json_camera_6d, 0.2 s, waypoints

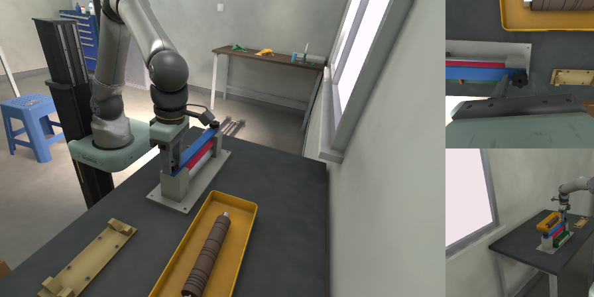R -127 36 564, -9 84 53, -25 50 -83, 47. Camera 1270, 10 -84 -53
{"arm": {"position": [-0.127, 0.036, 0.564], "rotation": [0.963, 0.212, -0.165, -0.251, 0.497, -0.831], "gripper": 0.047}}

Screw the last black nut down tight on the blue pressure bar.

{"arm": {"position": [-0.127, 0.035, 0.563], "rotation": [0.991, 0.132, -0.033, -0.098, 0.524, -0.846], "gripper": 0.047}}
